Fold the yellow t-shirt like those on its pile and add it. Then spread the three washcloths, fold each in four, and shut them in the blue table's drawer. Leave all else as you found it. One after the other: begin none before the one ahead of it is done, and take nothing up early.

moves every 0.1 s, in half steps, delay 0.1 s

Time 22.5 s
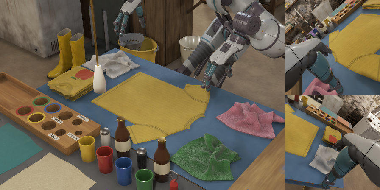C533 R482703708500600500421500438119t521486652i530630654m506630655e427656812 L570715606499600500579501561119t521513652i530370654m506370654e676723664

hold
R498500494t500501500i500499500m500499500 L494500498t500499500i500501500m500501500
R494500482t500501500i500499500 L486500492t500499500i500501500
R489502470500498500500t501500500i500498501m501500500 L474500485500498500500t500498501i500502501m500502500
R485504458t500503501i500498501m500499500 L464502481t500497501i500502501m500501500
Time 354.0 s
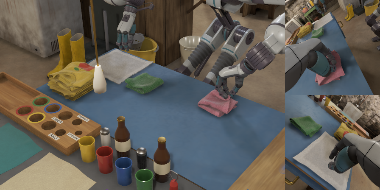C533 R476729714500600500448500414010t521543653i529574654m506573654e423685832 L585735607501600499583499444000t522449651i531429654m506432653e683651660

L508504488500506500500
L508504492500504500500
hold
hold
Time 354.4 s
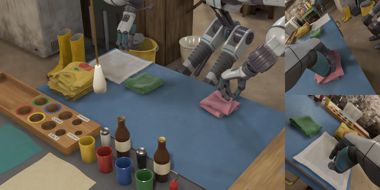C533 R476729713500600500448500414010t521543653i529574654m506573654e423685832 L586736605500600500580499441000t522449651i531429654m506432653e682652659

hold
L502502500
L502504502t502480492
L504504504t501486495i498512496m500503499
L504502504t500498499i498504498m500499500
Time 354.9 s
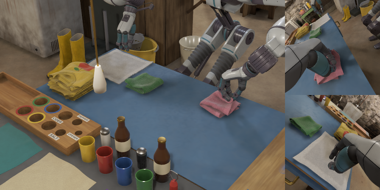C533 R476729714500600500448500414010t521543653i529574654m506573654e423685832 L587737606500600500580499440000t522449651i531429654m506432653e682652659

L504502504t499509501i499497500m500494501
L502502504t500508502i500499500m500496501
L504498506t500511502i500495501m500493501
L508496508t500505501i500497500
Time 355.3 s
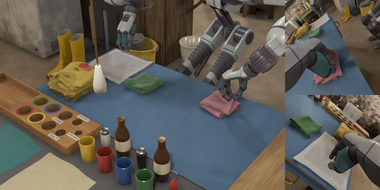C533 R476729714500600500448500414010t521543653i529574654m506573654e423685832 L588737606500600499580499440008t521456653i530428654m506428654e683650660

L512492510t500505500i500494500m500493500
L514488514t500500499i500499500m500499500
L514482516t500503500i500496500m500498500
L516478514t500502500i500498500
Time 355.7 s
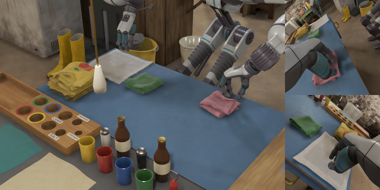C533 R476729713500600500448500414010t521543653i529574654m506573654e423685832 L590735609500600499580499441018t521461653i530423655m506422654e685646663

L512470508t500504500i500496500m500496500
L506464504t500503500m500497500
L498460492
L490462482
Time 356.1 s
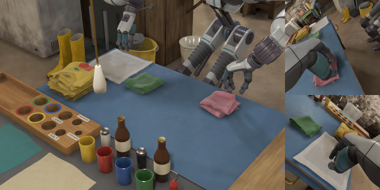C533 R476729714500600500448500414010t521543653i529574654m506573654e423685832 L592728611500600499580499440025t521464653i530419655m506419654e686642665

L483472476
L481482472e484518480
L488492482
L496498494
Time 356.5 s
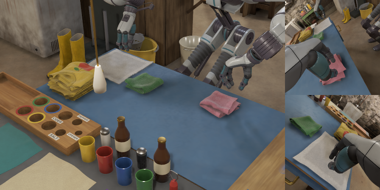C533 R476729714500600500448500414010t521543653i529574654m506573654e423685832 L589723606500600500580499440026t521465653i530419655m506419654e684645663

L500498500
hold
hold
hold
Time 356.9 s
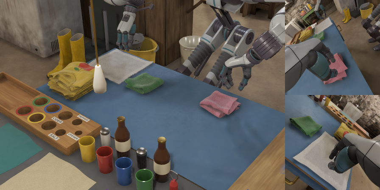C533 R476729714500600500448500414010t521543653i529574654m506573654e423684832 L589722605500600499580499440026t521465653i530419655m506419654e684645662

L496502486502502502500
L493502470506504506500m500501500
L487506454508504510500
L485512446510504512500i500501500
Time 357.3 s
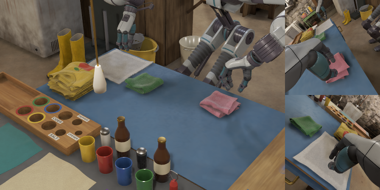C533 R476729714500600500448500414010t521543653i529574654m506573654e423684832 L588722601497600502579504439026t521465653i530419655m506419654e683650660

L485516448512506512500
L487518452512506512500
L489522460510504512500
L489524468510504510500
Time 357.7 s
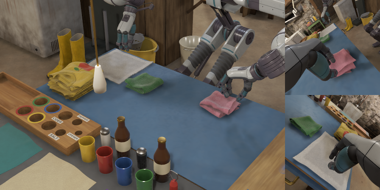C533 R476729713500600500448500414010t521543653i529574654m506573654e423685832 L585726591487599511576517437025t521465653i530420655m506419654e676668652

L491530476506504506500
L490538482
L494536488
L496530494
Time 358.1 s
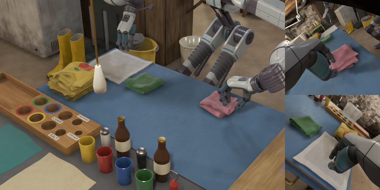C533 R476729713500600500448500414010t521543653i529574654m506573654e423685832 L583734586483597515573523436025t521465653i530420655m506419654e670683648

L498516498
L500506500
hold
hold
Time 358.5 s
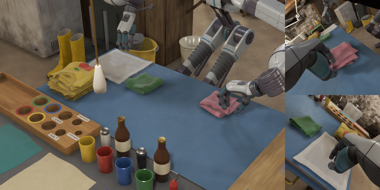C533 R476729714500600500448500414010t521543653i529574654m506573654e423684832 L582736585483598515574522436025t521465653i530420655m506419654e669684647

L502506504
L502512508
L502514508
L502514504
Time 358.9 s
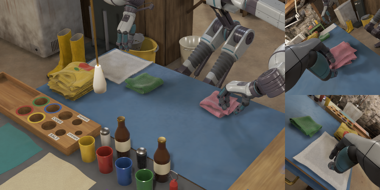C533 R476729714500600500448500414010t521543653i529574654m506573654e423685832 L583738586484598515574522436025t521465653i530420655m506419654e670682648

L500516502500500502500
L498516502
L500510500
L500504500
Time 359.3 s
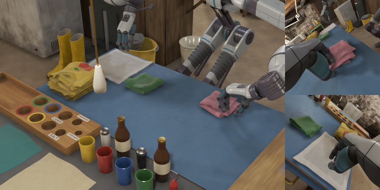C533 R476729714500600500448500414010t521543653i529574654m506573654e423685832 L583741587483597515573523436025t521465653i530420654m506420654e670683648

Li500499500
hold
L500502500
hold
L500504500
hold
L498504500m499500500
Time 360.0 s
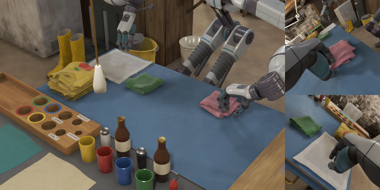C533 R476729714500600500448500414010t521543653i529574654m506573654e423685832 L583741587483597515573523436025t521465653i530420654m506419654e670683648

hold
L500504500
L500504500i500499501m500500501
hold
hold
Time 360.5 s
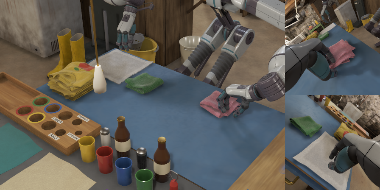C533 R476729714500600500448500414010t521543653i529574654m506573654e423685832 L583741587483597515573523436025t521465653i530420655m505420655e670683648

Lt500499500i500502500m500502500
L498504502
L496504502t501493499i500506499m500503499
L496504502t500498500i500503500m500503500
L496504502t500496500i500503500m500504500
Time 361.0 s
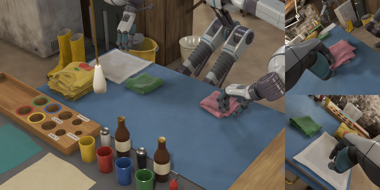C533 R476729714500600500448500414010t521543653i529574654m506573654e423685832 L582741587483597515573523436017t522461653i530424655m506423654e670683648

L498502502i500502500
L498502502t500497500i500503500m500504500
L498502502t500497500
L496504502i500502499m500501499
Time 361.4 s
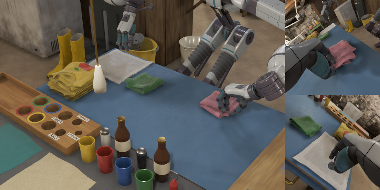C533 R476729714500600500448500414010t521543653i529574654m506573654e423685832 L581741588483597515573523436011t522458653i530427655m506427655e671683648

L496504502t501489497i500508497m500504498
L496502502t500499500i500503500m500503500
L498502502t499498501m500503501
L498502502i500501501m500502501
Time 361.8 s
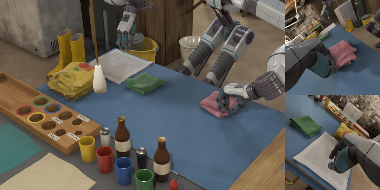C533 R476729714500600500448500414010t521543653i529574654m506573654e423685832 L581741588483597515573523436003t522454653i530431654m506430654e671682648

L498504502t499498501i500503501m500504501
Lt500495500m500504501
Lt500494499i500504500m500505500
Lt500494499i500505499m500506499
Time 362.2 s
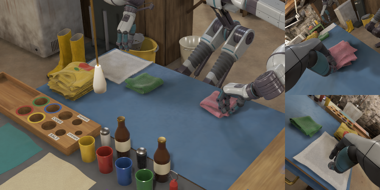C533 R476729714500600500448500414010t521543653i529574654m506573654e423684832 L580741589483597514573523436000t521452654i530434655m506433656e671682648

L500506500t500494500m500507499
Lt500496499i500503499m500503499
Lt501485495i500509497m501507497
Lt502475490i499516494m501510495
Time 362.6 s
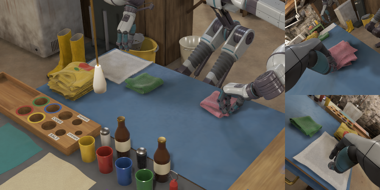C533 R476729714500600500448500414010t521543653i529574654m506573654e423685832 L580741589483597514573523436000t522450654i530437654m505436655e671682648

Lt503471487i499519492m501512494
Lt503471488
L500502500
L500496500
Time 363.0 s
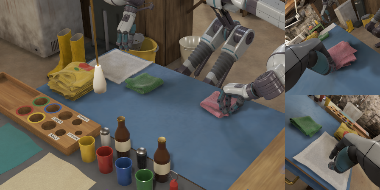C533 R476729714500600500448500414010t521543653i529574654m506573654e423685832 L580741589483597514573523436000t520450654i525437654m504437655e671682648

L498488500
L496482498
L494480498
L494478498
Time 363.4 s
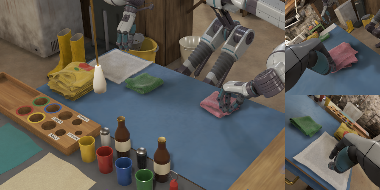C533 R476729714500600500448500414010t521543653i529574654m506573654e423685832 L580737588483597514573522436000t520450654i525437654m504437655e670682648

L492476498
L492478498
L492484498
hold
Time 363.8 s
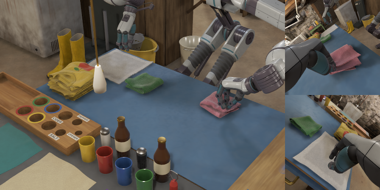C533 R476729714500600500448500414010t521543653i529574654m506573654e423684832 L578733588483597515573523436000t520450654i526438654m504437655e669683648

hold
hold
L496500498500502500500
L492498496500506500500
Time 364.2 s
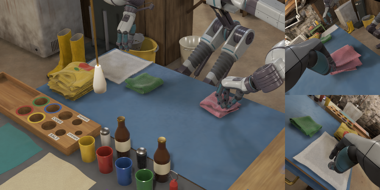C533 R476729714500600500448500414010t521543653i529574654m506573654e423684832 L578733588483597515573522436000t520450654i526438654m504437655e669684647

L486500496500512500500
L484502494500514500500
L484504494500514500500
L488504494500514498500
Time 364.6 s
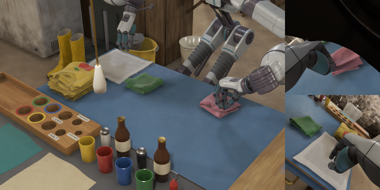C533 R476729713500600500448500414010t521543653i529574654m506573654e423684832 L575733586484597516567523429000t520450654i526437654m504437655e662692644

L490510496500512498500
L492516496500510500500
L496518498500506500500
L500516500
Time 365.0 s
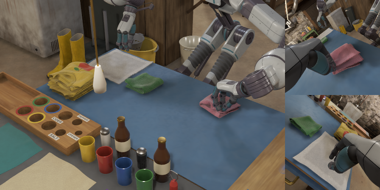C533 R476729714500600500448500414010t521543653i529574654m506573654e423684832 L573735586485597517561523425000t520450654i526437654m504437655e657697643

L502514502
L500510500
hold
L500502500
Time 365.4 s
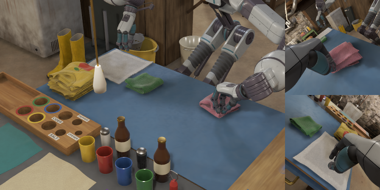C533 R476729714500600500448500414010t521543653i529574654m506573654e423684832 L574738586485597517561523424000t520450654i526437654m504437655e657698643

hold
L500500500
hold
L500498496
L502496492
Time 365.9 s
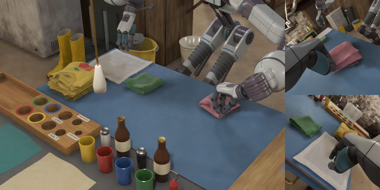C533 R476729714500600500448500414010t521543653i529574654m506573654e423685832 L574738586486597517561523424000t520450654i526437654m504437655e656698643

L504496488
L504500488m503510495
Lt504479492i503513495m502505497
Lt502494497i504500498m501497498
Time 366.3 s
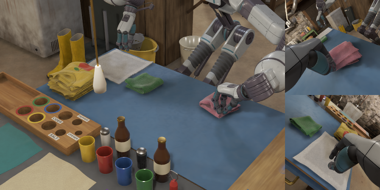C533 R476729714500600500448500414010t521543653i529574654m506573654e423685832 L574738583485597517562523425000t520450654i526437654m505437655e655699642

L500500500t501505500i502494500m500492499
Lt500507500i501495499m501492499
Lt500509500i500493500m501492500
Lt500504500m500497500
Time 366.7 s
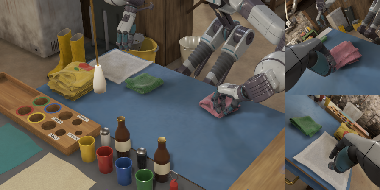C533 R476729714500600500448500414010t521543653i529574654m506573654e423684832 L574738583486597517561523424003t521454653i529432654m506429654e655699642

hold
Lt500502500i500496500m500499500
hold
Lm500498500
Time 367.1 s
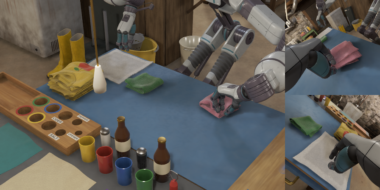C533 R476729714500600500448500414010t521543653i529574654m506573654e423685832 L574738583486597517561523424011t521458653i530427654m506426654e655699642

L500498500t500503500i500497500m500497500
L500494500
L502488498t500504500i500496500m500496500
L502484498
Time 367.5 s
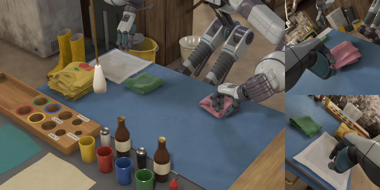C533 R476729714500600500448500414010t521543653i529574654m506573654e423685832 L574737583486597517561523424017t521461653i530423654m506423654e655698642

L500474500500494500500t501503500i500497500m500497500
L500466502498488498500
L500458508494480494500
L498456516490472490500
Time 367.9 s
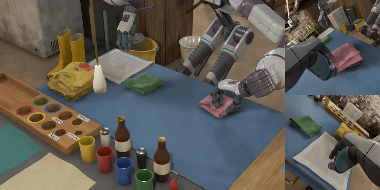C533 R476729713500600500448500414010t521543653i529574654m506573654e423685832 L575731583486598515566521428024t522464653i530420654m506420654e659694643

L497458524490468488500
L495460530492468490500
L493468536494466492500
L491476536496468492500
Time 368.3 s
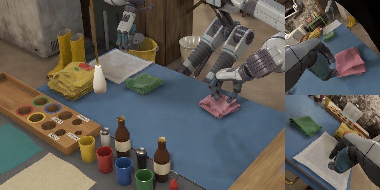C533 R476729714500600500448500414010t521543653i529574654m506573654e423685832 L574722588493600506583510444024t522464653i530420654m506420654e672677649

L493486524498480496500
hold
hold
hold
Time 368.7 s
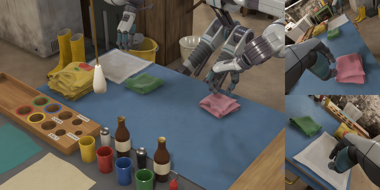C533 R476729714500600500448500414010t521543653i529574654m506573654e423685832 L573719593495600504589506455024t522464653i530420654m506420654e676669651

hold
hold
hold
L500500502
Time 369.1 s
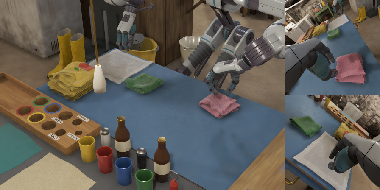C533 R476729714500600500448500414010t521543653i529574654m506573654e423684832 L573719592495600504589507455024t522464653i530420654m506420654e676669651

hold
hold
L500500500
hold
L494500504500498500500
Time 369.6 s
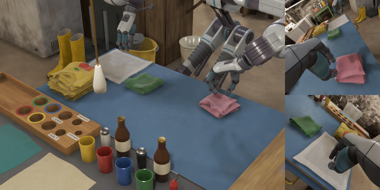C533 R476729714500600500448500414010t521543653i529574654m506573654e423685832 L573719592495600504589507455024t522464653i530420654m506420654e676668652

R500502500 L482500512500492498500
R500504500t500501500 L467500523498486498500
R500506502i500499500 L455500533498480498500
R500508502i500501500 L445500539498474498500
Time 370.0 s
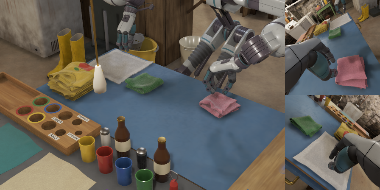C533 R476730713500600500448500414009t521543653i529574654m506573654e423685832 L568720596496600504592505462024t522464653i530420654m506420654e677666652

R500508502t500504499i500498500m500499500 L439502543496472496500e502494502
R500508500t500501500i501500500 L437502543496470496500t500501500i500499500m500499500e500504500
R500510500t500501500m501500500 L435500545498470498500
R500508500t500504499i500498499m500499499 L435500545498470498500
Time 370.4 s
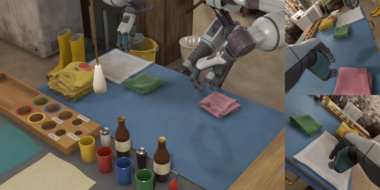C533 R476732714500600500448500414006t521545653i530573654m506572654e423687832 L555720604499600501598501482025t522465653i530419654m506419654e676668652

R500508500t500499500i500501500m500501500 L435502545496470498500
R500510502t500502499i500499500m500499500 L435502545496472500500
R500510502t501505499i500497500m500498500 L435502545498474502500
R498508500t500499501i500499501m500499501 L435502545500474502500e464566481
